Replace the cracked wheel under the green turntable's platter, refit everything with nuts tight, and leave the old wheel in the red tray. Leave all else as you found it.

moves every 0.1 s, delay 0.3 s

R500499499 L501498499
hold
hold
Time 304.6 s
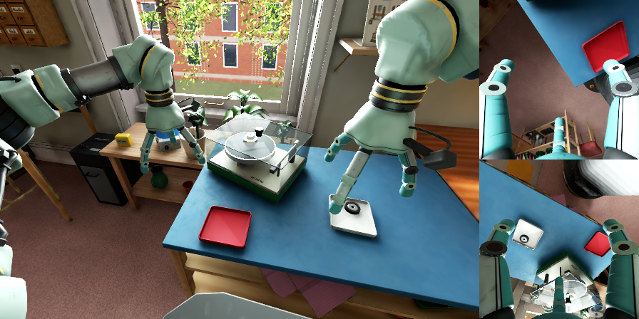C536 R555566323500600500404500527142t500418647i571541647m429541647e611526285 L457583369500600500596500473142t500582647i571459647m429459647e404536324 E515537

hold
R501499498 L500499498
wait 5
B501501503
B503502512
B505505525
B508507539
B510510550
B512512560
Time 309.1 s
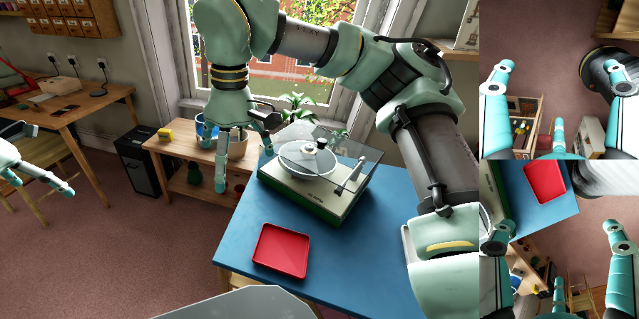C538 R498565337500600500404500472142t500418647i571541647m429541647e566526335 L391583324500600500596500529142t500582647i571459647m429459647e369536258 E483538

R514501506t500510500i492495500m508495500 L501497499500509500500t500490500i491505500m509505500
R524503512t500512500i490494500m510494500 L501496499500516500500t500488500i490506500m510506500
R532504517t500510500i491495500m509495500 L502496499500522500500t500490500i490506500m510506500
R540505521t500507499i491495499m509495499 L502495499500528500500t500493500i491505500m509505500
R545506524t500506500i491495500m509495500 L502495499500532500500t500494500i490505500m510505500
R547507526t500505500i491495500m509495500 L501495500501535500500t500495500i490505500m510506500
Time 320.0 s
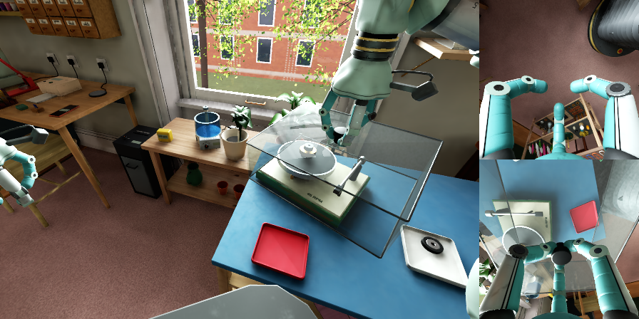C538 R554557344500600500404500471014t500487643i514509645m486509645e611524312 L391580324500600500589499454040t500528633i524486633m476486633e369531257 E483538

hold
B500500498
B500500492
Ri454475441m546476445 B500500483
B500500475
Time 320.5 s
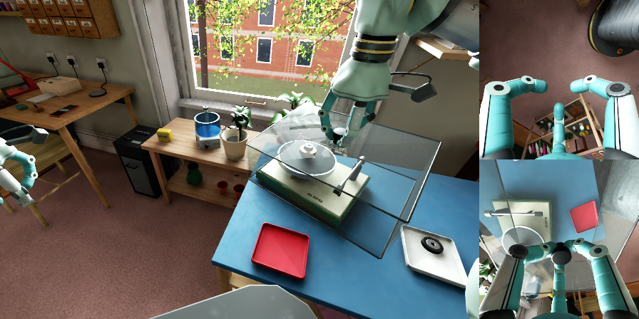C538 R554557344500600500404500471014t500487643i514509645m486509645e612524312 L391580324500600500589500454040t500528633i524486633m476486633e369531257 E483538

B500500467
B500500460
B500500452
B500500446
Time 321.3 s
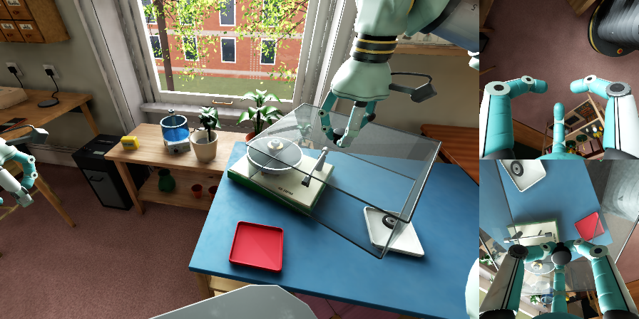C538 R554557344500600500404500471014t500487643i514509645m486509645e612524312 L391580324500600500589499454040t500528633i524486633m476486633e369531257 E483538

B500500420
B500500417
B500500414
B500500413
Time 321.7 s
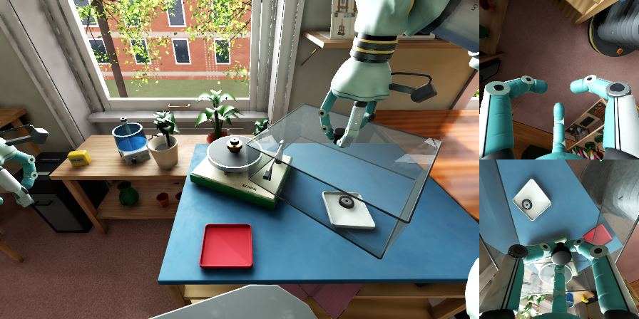C538 R554557344500600500404500471014t500487643i514509645m486509645e612524312 L391580324500600500589499454040t500528633i524486633m476486633e369531257 E483538

B500500412
B500500412
B500500412
B500500414
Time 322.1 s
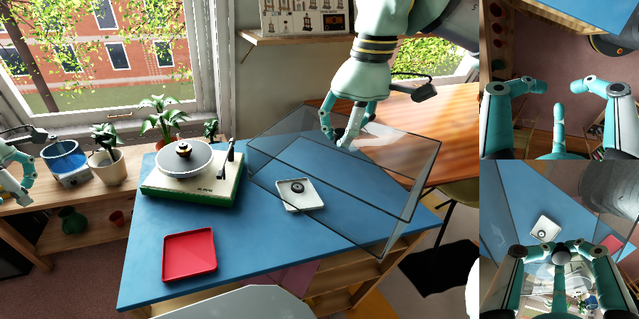C538 R554557344500600500404500471014t500487643i514510645m486509645e612524312 L391580324500600500589499454040t500528633i524486633m476486633e369531257 E483538

B500500416
B500500419
B500500423
Rt500533476i454474440 B500500427
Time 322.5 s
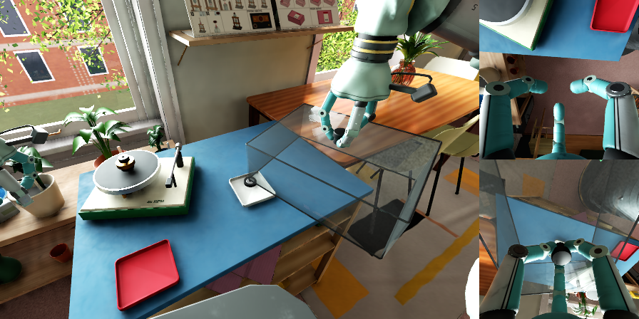C538 R554557344500600500404500471014t500487643i514510645m486509645e614524309 L391580324500600500589499454040t500528633i524486633m476486633e370531261 E483538

B500500432
B500500438
B500500444
B500500451
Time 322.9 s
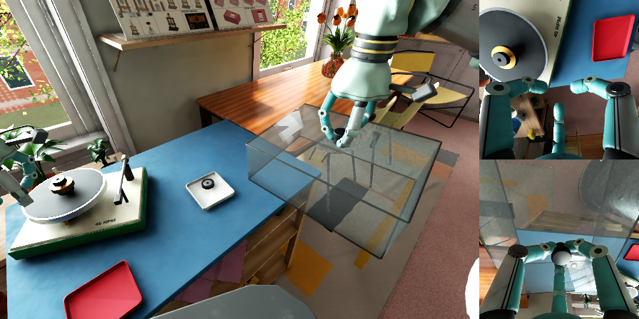C538 R554557344500600500404500471014t500487643i514510645m486509645e611524312 L391580324500600500589499454040t500528633i524486633m476486633e369531257 E483538

B500500458
B500500465
B500500473
B500500481
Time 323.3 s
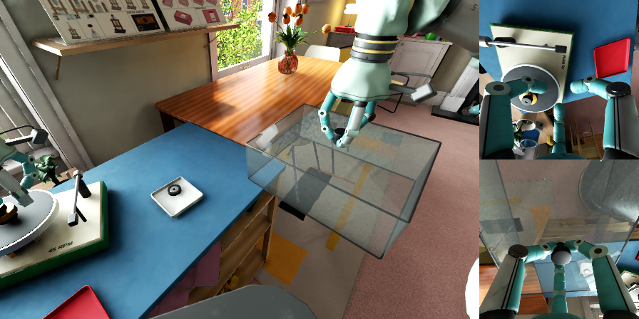C538 R554557344500600500404500471014t500487643i514510645m486509645e611524312 L391580324500600500589500454040t500528633i524486633m476486633e369531257 E483538

B500500490
hold
hold
hold
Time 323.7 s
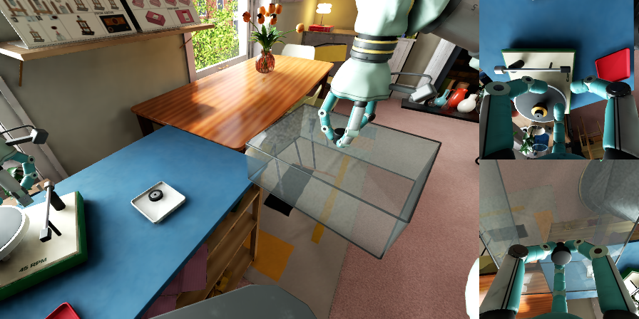C538 R554557344500600500404500471014t500487643i514510645m486509645e611524312 L391580324500600500589500454040t500528633i524486633m476486633e369531258 E483538

hold
Rt500532476i454474439
hold
hold
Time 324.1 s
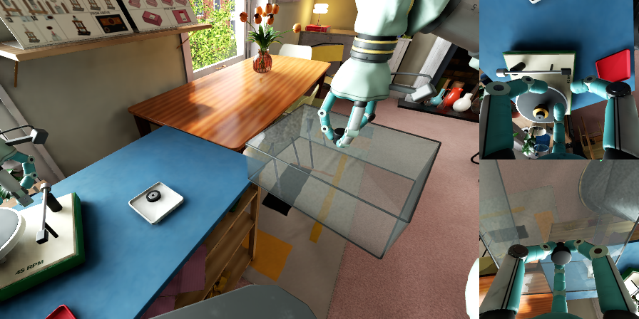C538 R554557344500600500404500471014t500487643i514510645m486509645e612524312 L391580324500600500589499454040t500528633i524486633m476486633e369531257 E483538

E507500
E529500
Ri454474438m547477444 E562500
E595500
E617500
Ri455474440 E622500
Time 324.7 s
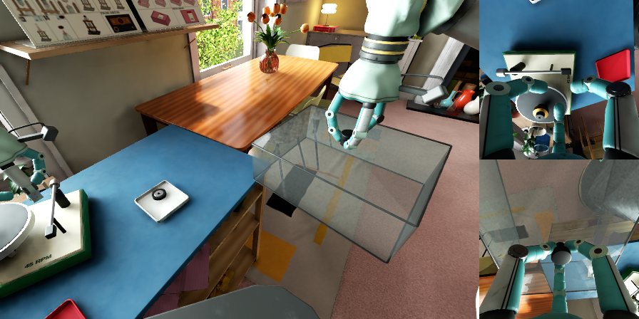C538 R564557338500600500402500480014t500487643i514510645m486509645e618524302 L400580334500600500584499446040t500528633i524486633m476486633e372531269 E488538

E607500
E576500
hold
hold
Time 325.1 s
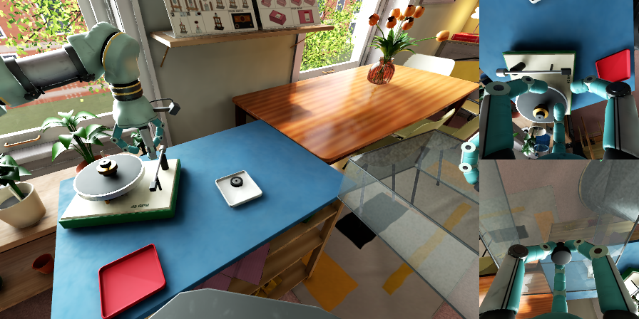C538 R603557303500600500403500522015t500487643i514509645m487509645e637524247 L451580366500600500554499416040t500528633i524486633m476486633e399531319 E512538

hold
hold
hold
hold
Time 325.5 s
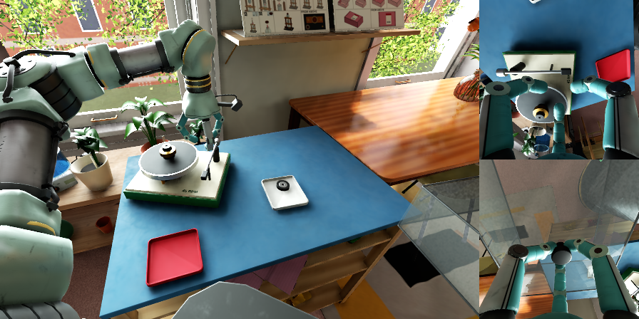C538 R615557281500600500409500541015t500487643i515509645m487510644e638524220 L479580374500600499536499407040t500528633i524486633m476486633e419531337 E524538

Rt501532477m545475445 L498499500
L490500504500497500500
L480502510500492500500
Rt501532477i453475439 L464505519500486500500
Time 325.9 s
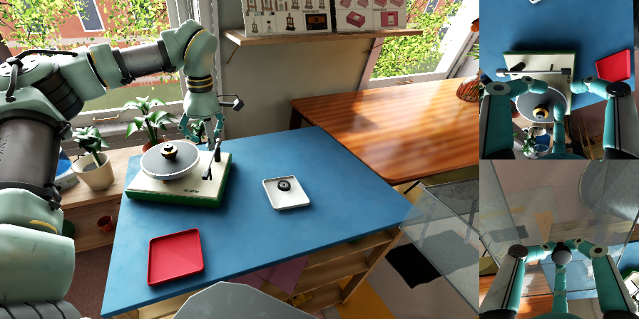C538 R615557281500600500409500541015t500487643i515509645m487510644e638524220 L479580374500600499536499407040t500528633i524486633m476486633e419531338 E524538

L451508527500482500500
L441510533501478500500
L437510535501476500500
L436510535501476500500
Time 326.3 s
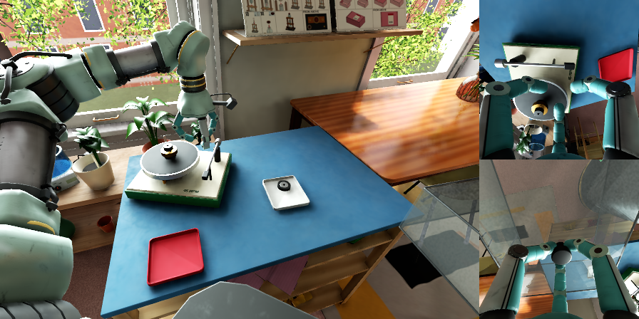C538 R615557281500600500409500541015t500487643i515509645m487510644e638524220 L471582379500600499546499411040t500528633i524486633m476486633e415532336 E524538

L440509533501477500500
Rt501531478i453475438 L450508527500481500500
L462506520500486501500
L476503512
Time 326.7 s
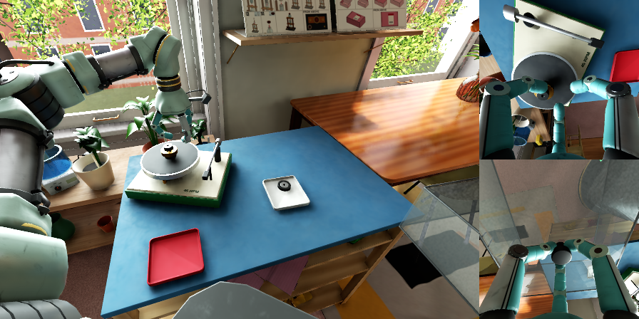C538 R616557281500600500409500541015t500487643i515509645m487510644e638524220 L453585390501600500567500425040t500528633i524486633m476486633e410535334 E524538

hold
L495499501501498500500
hold
hold
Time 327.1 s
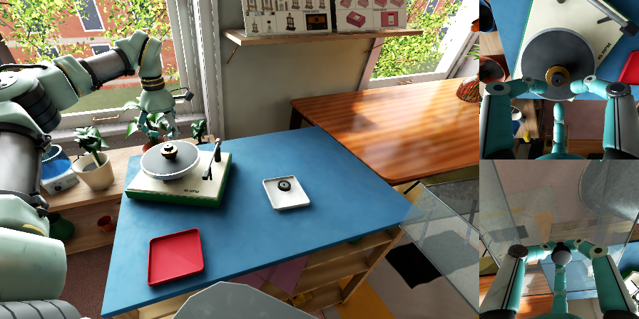C538 R616557281500600500409500541015t500487643i515509645m487510644e638524220 L444587395500600500575500434040t500528633i524486633m476486633e409536334 E524538

L500499498500500500500
hold
hold
Rt501531478i453476437 L500503499500507500500
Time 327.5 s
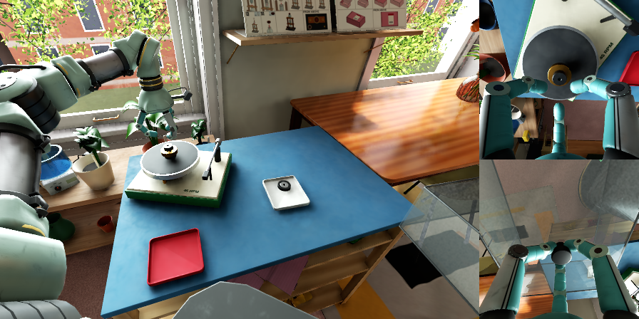C538 R616557281500600500409500541015t500487643i515509645m487510644e638524220 L443587395500600500576500435040t500528633i524486633m476486633e409536334 E524538

L500508499500514500500
L500515499500523500500
Rt501531478 L499519499500529500500
Rt501531478 L500521498500532500500
Rt501531479 L500522498500533500500t500499500i499500500m501500500
Rt501531478 L500522498500526500500t500496498i496502498m504502498
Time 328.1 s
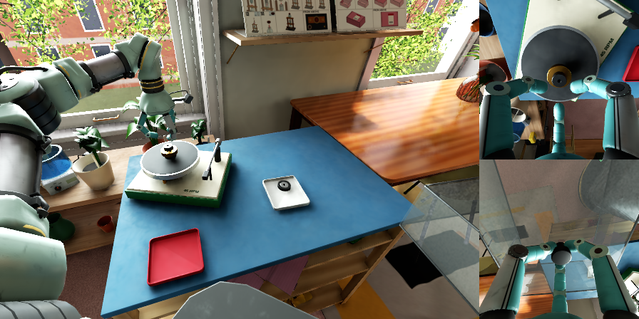C538 R616557281500600500409500541015t500487643i514509645m487510644e638524220 L444589395500600500568500427040t500528633i524486633m476486633e409537334 E524538

Rt501530478 L500521498500518500500t500498500i498501500m502501500
Rt501530478 L500517499t500496499i495503498m505503498
Rt501530478 L500513499t500501501i500500501m499500501
Rt501530478 L499507499t500501500
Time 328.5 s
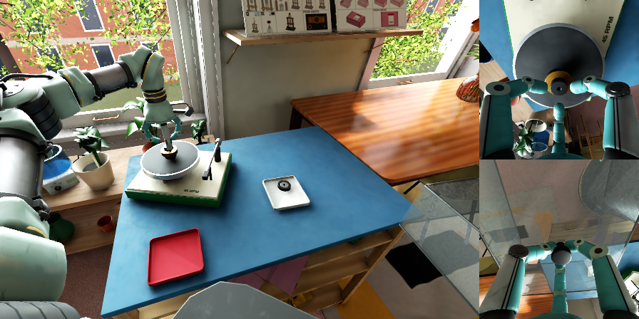C538 R616557281500600500409500541015t500487644i514509645m487510645e638524220 L444596395500600500541500409037t500526633i523487632m477487632e408540334 E524538

Rt501530478 Li502499501m498499501
Rt501530478
Rt501530479
Rt501530479 Lm499499500
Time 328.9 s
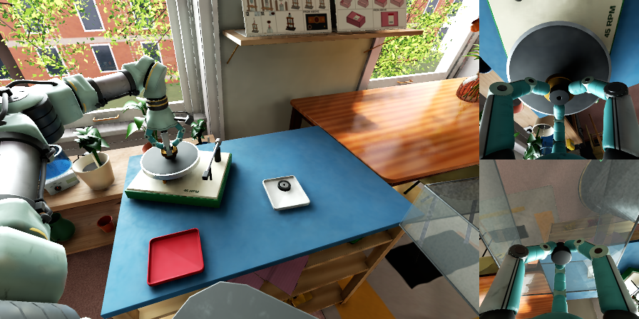C538 R616557281500600500409500541015t500487644i514509645m487510644e638524220 L444601395500600500533500406034t500525633i521488632m478488632e408542334 E524538

Rt501530479
Rt501530479 Li501499501
Rt501530479 L500499499m499499501
Rt501530479 L500497499t500496501i497502501m503502501
Rt501530479 Lt500495500
Rt501530479 Li496503500m504503500
Rt502530479 Lt500496500i495503500m505503500
Rt502530479 Lt500502500i498501500m501500500
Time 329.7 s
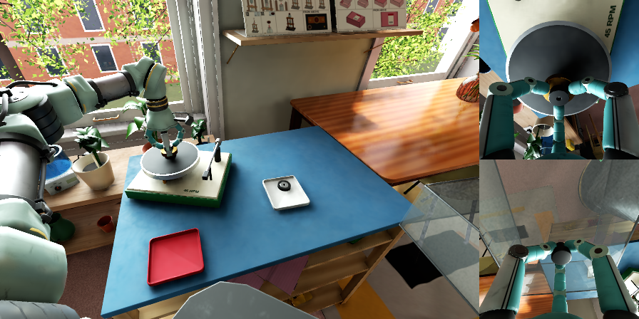C538 R616557281500600500409500541015t500487644i514509645m487510645e638524220 L444601395500600500533500406032t500523633i521488633m479488633e407542334 E524538

Rt502530479 Lt500496496i492505494m509505494
Rt502530479 Lt500489492i484509487m517510487
Rt502530479 Lt500488493i483510487m518510487
Rt502530479 Lt500490495i485508490m515509490
Rt502530479i454476436
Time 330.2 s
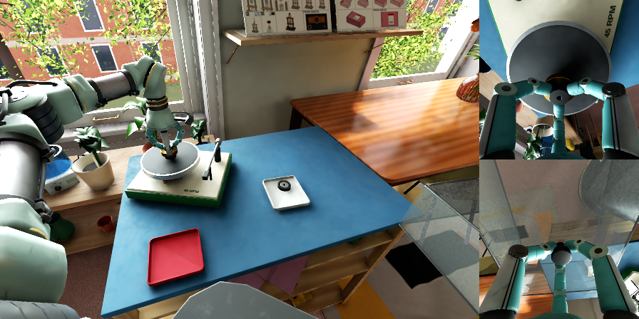C538 R616557281500600500409500541015t500487644i514509645m487510645e638524220 L444601395500600500533500406026t500521632i518490633m481489633e408542334 E524538

Rt502530479 L500497498501497500500i485508489
Rt502530479i454476437 L499497498501478500500m515509489
Rt502530480i454476438 L500497498501455500500t500489493i483510487m517510487
Rt502530480 L500497498500436500500t500487492i480510485m518512485
Rt502530479 L500497499500426500500t500485490i477510482m518514483
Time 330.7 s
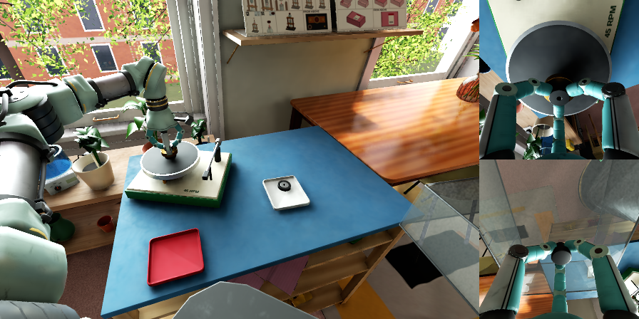C538 R616557281500600500409500541015t500487644i514510644m487510645e638524219 L444601395500600500535500406024t500520631i517490632m483489632e408542334 E524538

Rt502530479i454476437 L500497499500423500500i476508482m517516484
Rt502530479 L500497500501425500500m516516484
Rt502530479 L500497499501443500500t500487492i479507485m515515486
Rt502530479 Lt500486491i479508484m517515484
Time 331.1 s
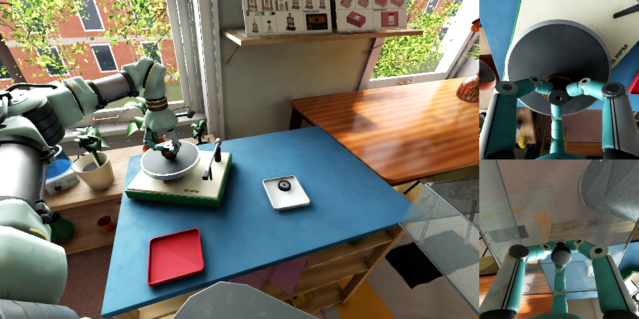C538 R616557281500600500409500541015t500487644i514510644m487510645e638524219 L444601395500600499582499443024t500520632i519493632m485487632e407543334 E524538

Rt502530479 Lt500485490i478509483m519515483
Rt502530479
Rt502530479
Rt502530479
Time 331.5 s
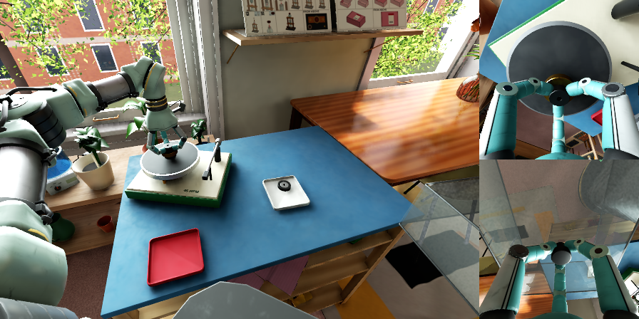C538 R616557281500600500409500541015t500487644i514510644m487510645e638524219 L444601395501600500600499497024t500520632i517492632m483489632e407545334 E524538

Rt502530479 L500497498500496501500t500487491i480508485m518514485
Rt502530480 L500497498500477501500t500489493i482506488m515513488
Rt502530480 L500497498500455500500t500490494i484505489m513512489
Rt502530480 L500497498500436500500t500491495i485504491m512511491
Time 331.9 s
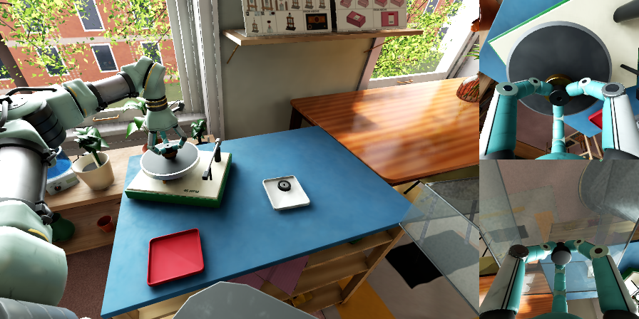C538 R615557281500600500409500541015t500487644i514510644m487510645e638524219 L444601395501600500600499500024t500520632i517492632m483489632e407545334 E524538

Rt502530479 L500497498500427500500t500492495i487505491m511510491
Rt502530479 L500497498500423500500i488505492m511508492
Rt502529480 L500497498500422500500t500493495
Rt502529480 L500497498500421500500t500493496i489504493m511508493
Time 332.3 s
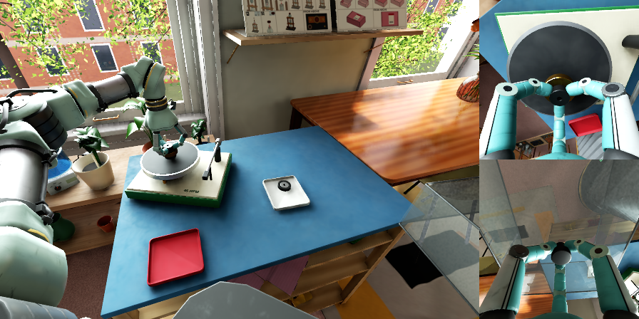C538 R616557281500600500409500541015t500487644i514510644m487510645e638524219 L444601395500600500591500542024t500520632i516490632m482490632e407546334 E524538

Rt502529480 L500497499500421500500m510507493
Rt502529480 L500497499500421500500i490504493
Rt502529480 L500497499500421500500
Rt502529480 L500497499500421500500e505512504
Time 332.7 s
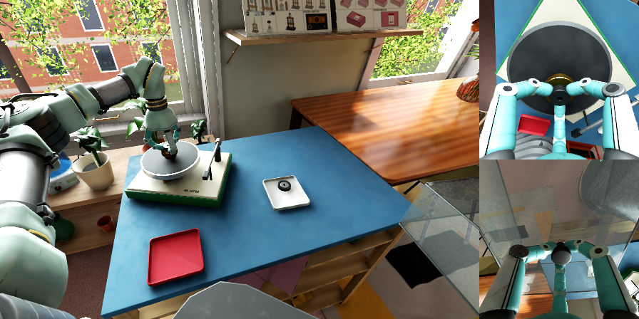C538 R616557281500600500409500541015t500487644i514510644m487509645e638524219 L444601395500600500522500598024t500521632i516490632m482490632e407549334 E524538

Rt502529480 L500497499500420500500t500494496
Rt502529480 L500497499500420500500
Rt502529480 L500497499500421500500
Rt502529480 L500497499500421500500
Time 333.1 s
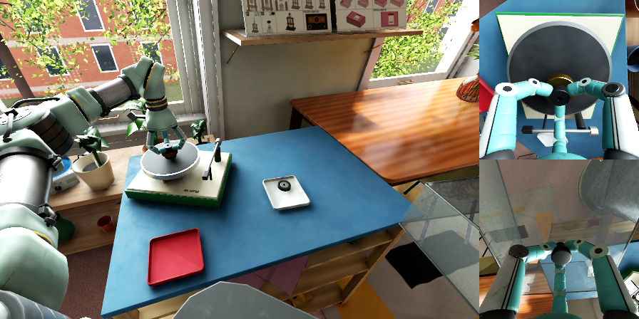C538 R616557281500600500409500541015t500487644i514510644m487509645e638524220 L444601395500600500444500583025t500520632i516490632m482490632e407552335 E524538

Rt502529480 L500497499500421500500
Rt502529480 L499497499500421500500
Rt502529480 L499497499500421500500e506506504
Rt502529480 L499497499500421500500e504500503
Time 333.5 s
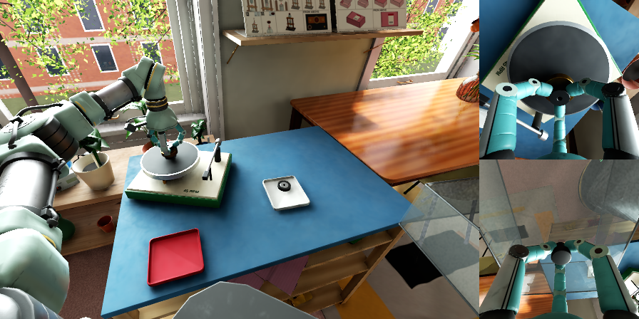C538 R616557281500600500409500541015t500487644i514510644m487509645e638524220 L444601395500600500401500515025t500520632i516490632m482490632e408555335 E524538

Rt502529480i454476436 L499497499500421500500
Rt502529480 L499497499500421499500
Rt502529480 L499497499500424499500
Rt502529480 L499497498500443499500i491505494m510506494
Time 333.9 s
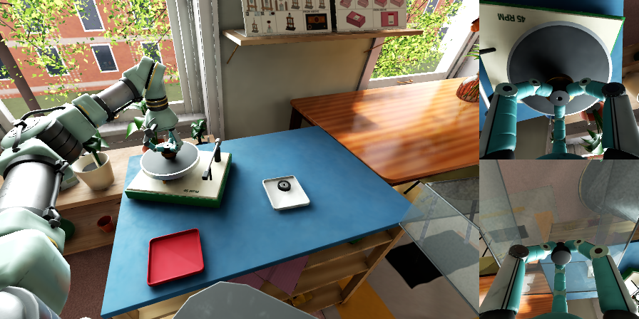C538 R616557281500600500409500541015t500487644i514510644m487509645e638524219 L444601395500600500422500438025t500521632i516490632m482490632e408556335 E524538

Rt502529480 L499498498500466500500
Rt502529480
Rt502529480
Rt502529480
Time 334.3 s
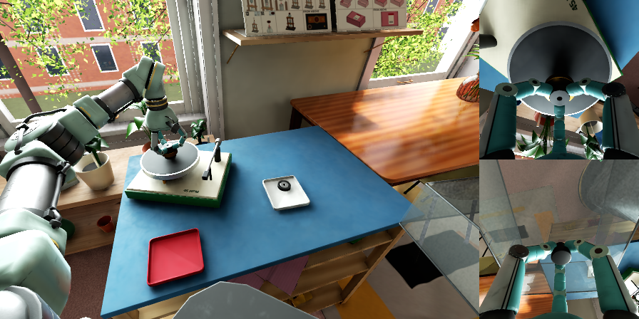C538 R615557281500600500409500541015t500487644i514510644m487509645e638524219 L444601395500600500473500404025t500521632i517490632m482490632e408558335 E524538

Rt502529480
Rt502529480 Lt500495497i493504495m507505495
Rt502529480 L499498498500501500500t500498499i497501498m503502498
Rt502529480 L499498498500506500500t500501500i501500500m499500500
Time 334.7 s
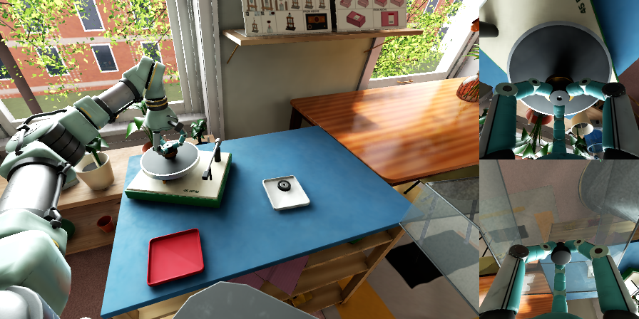C538 R615557281500600500409500541015t500487644i514510644m487509645e638524219 L444601395500600500481500402025t500521632i517490632m482490632e408558336 E524538

Rt502529480 L499498498500524500500t500502500i502499500m498499500
Rt502529480 L499498499500546500500t500504500i502499500m497499500
Rt502529480 L500498499500564500500
Rt502529480 L499498499500573500500t500501500m499499500
Rt502529480 L499499499500577500500
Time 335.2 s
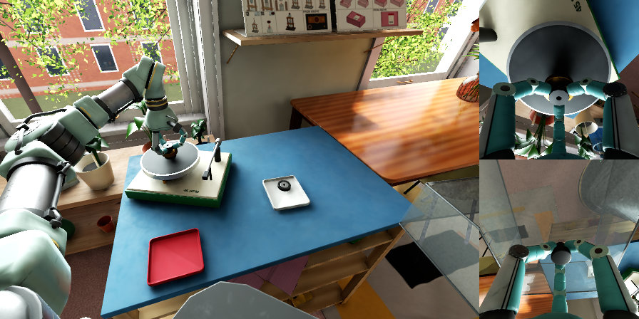C538 R615557281500600500409500541015t500487644i514510644m487509645e638524220 L444601395500600500464500407030t500523632i519488633m480489633e408558336 E524538

Rt502529480 L499499499500578500500i502499500
Rt502529480 L500499499500579500500t500500501
Rt502529480 L500499498500579500500
Rt502529480 L500498498500579499500
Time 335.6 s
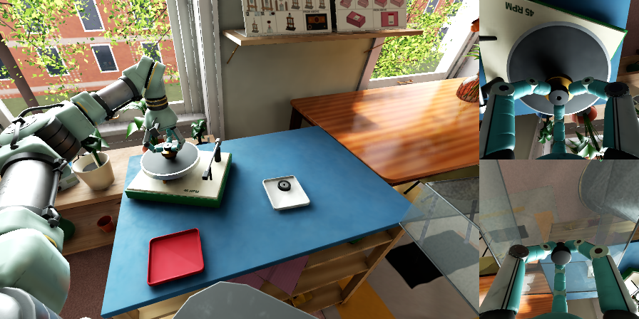C538 R616557281500600500409500541015t500487644i514510644m487509645e638524220 L444601395500600500413500450032t500524632i520489633m479488633e408555335 E524538

Rt502529480 L500498498500579499500
Rt502529480 L500498499500578500500
Rt502529480 L500498499500578500500t500501500
Rt502529480 L500499499501579500500
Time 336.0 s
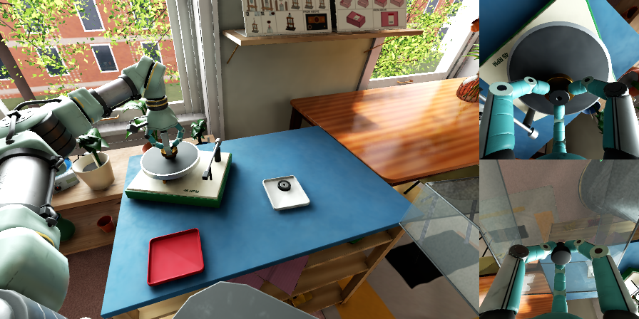C538 R616557281500600500409500541015t500487644i514510644m487509645e638524220 L444601395500600500408500539033t500524633i522488633m479488633e407551335 E524538

Rt502529480 L500498499500579500500
Rt502529480 L499499499500579500500
Rt502529480 L499498499500579500500
Rt502529480 L499499499500579500500
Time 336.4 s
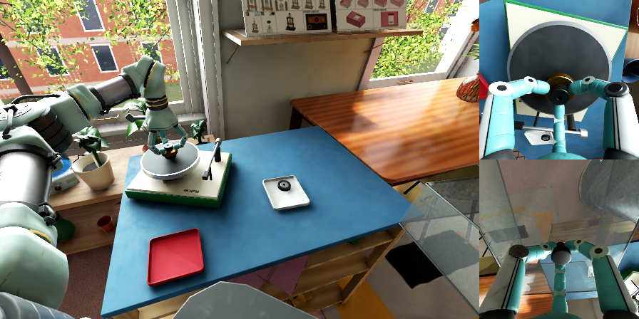C538 R616557281500600500409500541015t500487644i514510644m487509645e638524220 L444601395500600500456500590034t500525633i522488633m479488633e407549335 E524538

Rt502529480 L500498498500579500500
Rt502529480 L500499498500578500500
Rt502529480 L500498498500578499500
Rt502529480 L499499499500578499500
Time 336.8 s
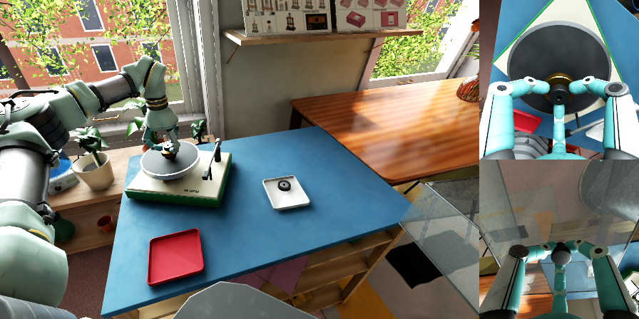C538 R616557281500600500409500541015t500487644i514510644m487509645e638524220 L444601395500600500545500589034t500525633i522488633m479488633e407546334 E524538

Rt502529480 L499498499500579499500
Rt502529480 L499499499500579500500
Rt502529480 L500498499501579500500
Rt502529480 L500498499501579500500
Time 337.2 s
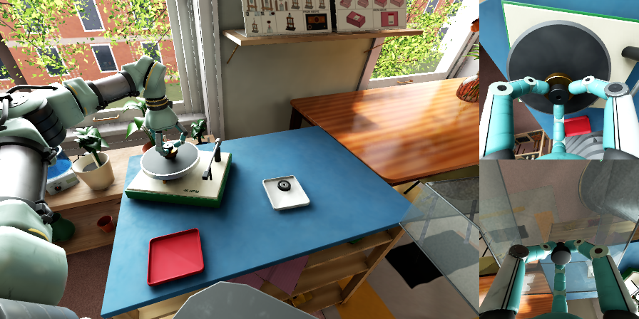C538 R616557281500600500409500541015t500487644i514510644m487509645e638524220 L444601395500600500593500538034t500525633i522488633m479488633e407544334 E524538

Rt502529480 L499499499500579500500
Rt502529480 L499498499500579500500
Rt502529480 L499499499500571500500t500496500i496502500m504502500
Rt502529480 L500498499500533500500t500495500i495503500m504503500
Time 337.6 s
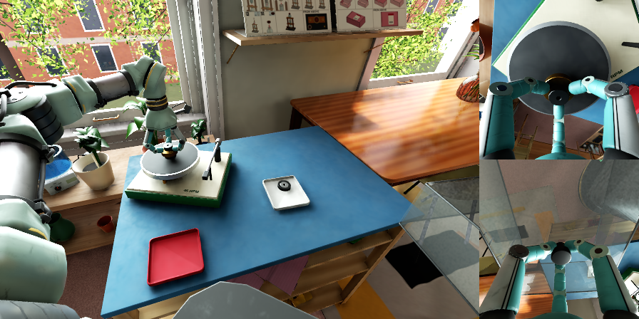C538 R616557281500600500409500541015t500487644i514510644m487509645e638524220 L444601395500600500586500449034t500525633i522488633m479488633e407542334 E524538

Rt502529480 L500498498500488500500t500495500m504503500
Rt502529480 L500498498500451500500t500496500i499500500m500500499
Rt502529480 L500498498500432500500t500500499i497502498m504502498
Rt502529481 L499497499500425500500t500497497i492504495m508505495
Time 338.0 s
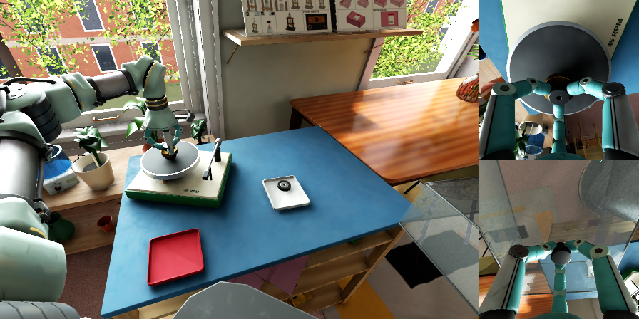C538 R616557281500600500409500541015t500487644i514510644m487509645e638524220 L444600395500600500549500413027t500521633i519489633m481489633e407541334 E524538

Rt502529481 L499497499500422500500t500494495i488506492m512508492
Rt502529480 L499497499500421500500
Rt502529481 L500497499500421500500
Rt502529481m546476446 L500497499501421500500m510506493
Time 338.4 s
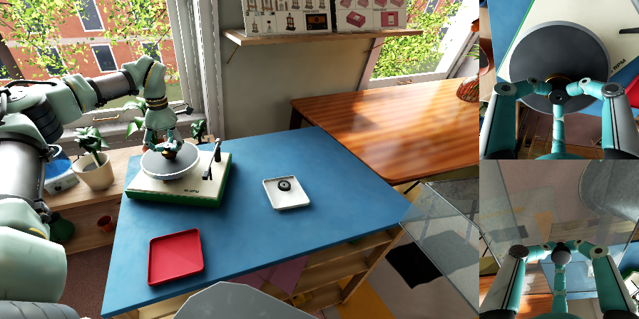C538 R616557281500600500409500541015t500487644i514510644m487509645e638524220 L444600395500600500592500461025t500520632i518491633m482489633e407542334 E524538

Rt502529481 L500497499501421500500
Rt502529481 L500497499500421500500
Rt502529481 L500497499500421500500
Rt502529481 L500497499500421500500
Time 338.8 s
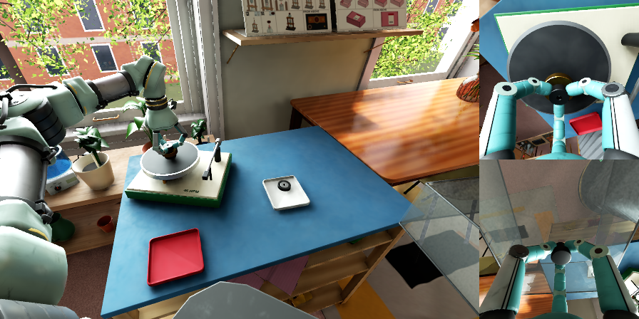C538 R615557281500600500409500541015t500487644i514510644m487509645e638524220 L444600395500600500591500541025t500520632i518491632m482490632e407544334 E524538

Rt502529481 L500497499500421500500
Rt502529481 L499497498500421500500
Rt502529481 L499497498500421500500
Rt502529481 L499497498500421500500
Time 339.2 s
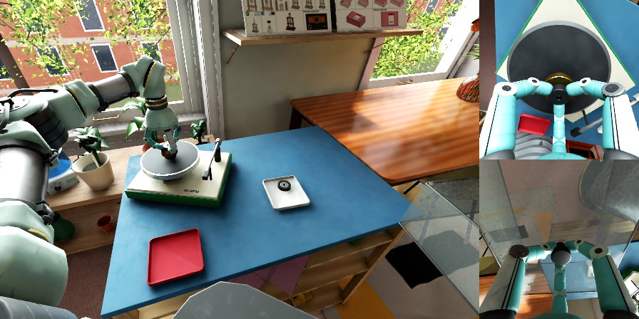C538 R616557281500600500409500541015t500487644i514510644m487509645e638524219 L444600395500600500522500598025t500520632i518491632m482490632e407547334 E524538

Rt502529481 L500497498500421500500
Rt502529481 L500497498500421500500
Rt502529481 L500497498500421500500
Rt502529481 L500497498500421500500
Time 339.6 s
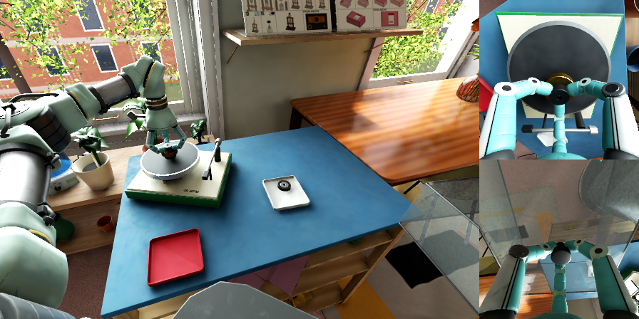C538 R615557281500600500409500541015t500487644i514510644m487509645e638524219 L444600395500600500444500583025t500520632i518491632m482490632e407549334 E524538

Rt502529481 L500497498500420500500
Rt502529481 L500497498500420500500
Rt502529481 L499497498500421500500
Rt502529481 L499497498500421500500i488504493
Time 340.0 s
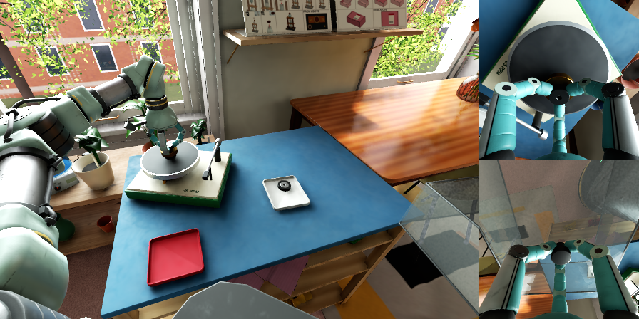C538 R615557281500600500409500541015t500487644i514510644m487509645e638524219 L444600395500600500401500515025t500520632i518491632m482490632e407552335 E524538

Rt502529481 L500497498500421500500
Rt502529481 L500497498500421500500
Rt502529481 L500497498500425500500
Rt502529481 L500497498501444500500
